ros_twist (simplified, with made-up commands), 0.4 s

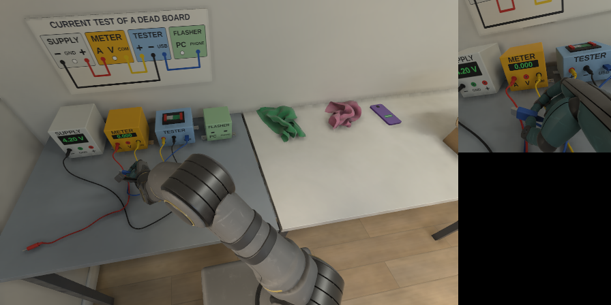R 515 402 79, 26 77 -58, 94 -33 -2, 0, tips 14 29 91, 16 46 92, 5 37 53. Base. Camera 16 146 699, 64 -12 -75, -18 -98 0

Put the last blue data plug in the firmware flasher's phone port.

twist: {linear: {x: 0.029, y: -0.187, z: 0.042}, angular: {x: 0.24, y: 0.79, z: -0.68}}
gripper: {position: 0.000}
thumb: {thumb_x: 0.000, thumb_y: 0.000, thumb_z: 0.000}
index: {index_x: 0.000, index_y: 0.000, index_z: 0.000}
middle: {middle_x: 0.000, middle_y: 0.000, middle_z: 0.000}
cmd_vel: {linear: {x: 0.000, y: 0.000}, angular: {z: 0.000}}
